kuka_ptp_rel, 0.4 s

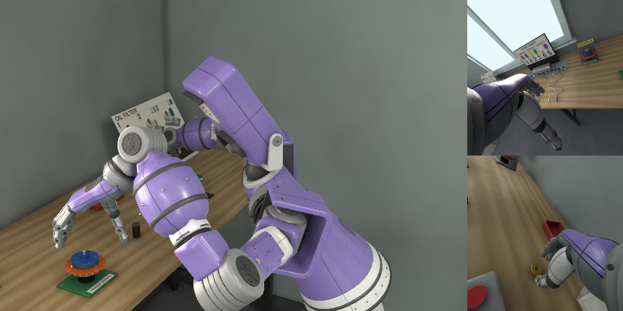R joints 118 90 -104 62 127 -47 -51, 441 -634 44, 0 0 -100, 99 13 0, 42, tips 15 19 124, 24 75 126, 6 75 125, -10 40 66. L joints 137 68 -57 108 86 -104 38, 464 308 377, 0 0 -100, -100 0 0, 96, tips 15 12 123, 21 -106 124, 4 -106 125, -13 -107 122. Torso joints 357. Base. Camera 267 1314 933, -7 -93 -36, -100 7 1

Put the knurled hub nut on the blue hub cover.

R: PTP_REL {A1 -3.33, A2 -1.15, A3 -1.76, A4 -0.53, A5 5.00, A6 3.76, A7 -3.40}
R: GRIP(41.9)
